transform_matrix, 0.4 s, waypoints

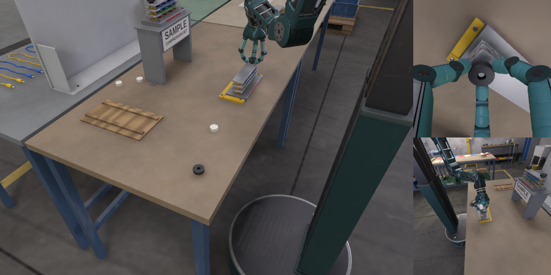R 351 -340 900, 0 0 -100, -18 98 0, 31, tips 0 -24 152, 20 12 152, -21 12 152. Base. Camera -4 763 1442, 35 -67 -65, -89 -45 -2
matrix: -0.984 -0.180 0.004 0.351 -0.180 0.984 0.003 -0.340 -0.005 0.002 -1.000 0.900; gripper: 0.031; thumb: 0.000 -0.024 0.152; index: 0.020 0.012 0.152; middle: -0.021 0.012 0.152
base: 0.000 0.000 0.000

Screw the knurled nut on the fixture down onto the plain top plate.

matrix: -0.738 0.674 0.001 0.352 0.674 0.738 0.002 -0.340 0.000 0.002 -1.000 0.901; gripper: 0.013; thumb: 0.000 -0.008 0.145; index: 0.002 0.001 0.142; middle: -0.002 0.000 0.141
